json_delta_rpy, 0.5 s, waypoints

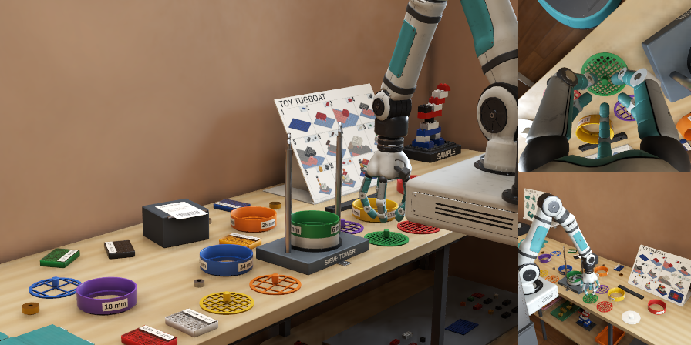R 413 -116 65, 0 0 -100, 100 -2 0, 46, tips 0 -30 147, 29 -10 147, 18 25 147, -18 25 147, -29 -9 147. Base. Camera -638 1494 646, 65 -72 -25, -74 -67 0

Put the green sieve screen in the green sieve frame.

{"arm": {"position": {"x": 0.4, "y": -0.1, "z": -42.3}, "rotation": {"roll": -0.1, "pitch": -0.1, "yaw": 0.0}, "grip": 0.17, "thumb": {"thumb_x": 0.0, "thumb_y": 9.6, "thumb_z": 0.0}, "index": {"index_x": -9.0, "index_y": 3.6, "index_z": 0.1}, "middle": {"middle_x": -5.4, "middle_y": -8.4, "middle_z": 0.1}, "ring": {"ring_x": 5.4, "ring_y": -8.3, "ring_z": 0.1}, "little": {"little_x": 10.2, "little_y": 3.0, "little_z": 0.1}}, "base": {"forward": -0.4, "left": 0.5, "turn_left": 0.0}}
